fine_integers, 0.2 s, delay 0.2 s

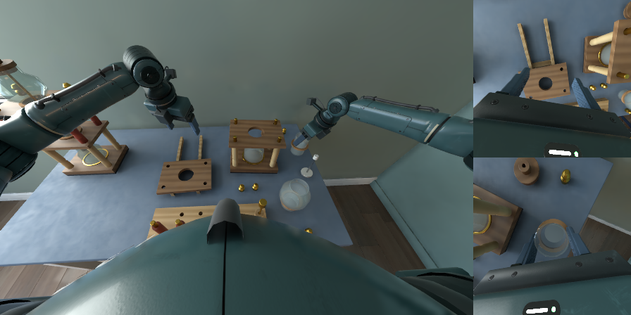R 571 -297 79, 29 20 -94, 58 -82 0, 56. L 515 147 203, 24 -9 -97, -34 -94 0, 84. Base. Head -3 50. Camera 107 -4 532, 64 -3 -77, -5 -100 0
57055,-29726,7857,-28554,-9060,-5132,5552,51484,14739,20251,30206,-5344,3991,8444,0,0,0,-506,8727

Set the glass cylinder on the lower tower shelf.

57003,-29478,14453,-28553,-9054,-5133,5045,51462,14755,20268,30204,-5342,3996,8444,-20,-28,-2,-504,8727
